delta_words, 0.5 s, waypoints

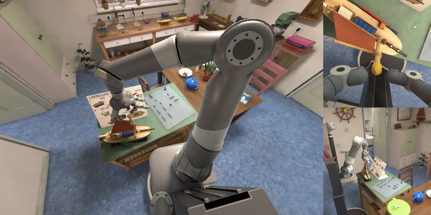R -193 534 325, -1 100 -3, 76 3 64, 26, tips 0 -26 158, 30 125 157, 0 24 160, -30 119 162. Camera 872, 0 82 58, 100 0 0

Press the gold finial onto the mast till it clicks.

R right 10 up 10 near 9 tipaway 2 cw 1 tipleft 3 open 21t500487503i500500501m500515506r500506494
